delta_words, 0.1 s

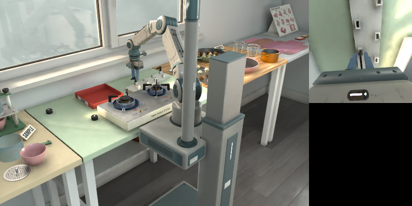R -134 733 1853, 0 100 -1, 76 -1 -65, 22. Base. Camera 795, -1 44 90, 100 1 0

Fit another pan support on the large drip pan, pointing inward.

R down 3 tipaway 0 B500500500
